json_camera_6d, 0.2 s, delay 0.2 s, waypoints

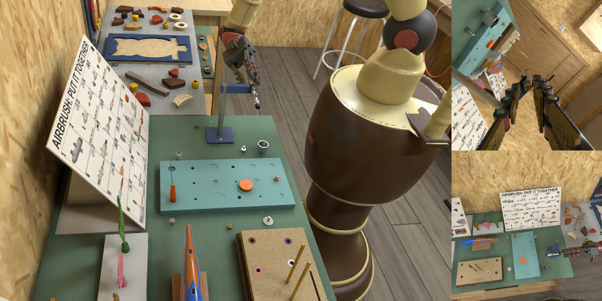R 63 -195 1012, 15 69 -71, 75 -54 -37, 22. Base. Camera 713, 10 -73 -68
{"arm": {"position": [0.063, -0.195, 1.012], "rotation": [0.640, 0.481, 0.599, 0.754, -0.543, -0.370], "gripper": 0.022}, "base": [0.000, 0.000, 0.000]}

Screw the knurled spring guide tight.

{"arm": {"position": [0.063, -0.195, 1.012], "rotation": [0.640, 0.479, 0.600, 0.754, -0.543, -0.371], "gripper": 0.008}, "base": [0.000, -0.001, 0.000]}
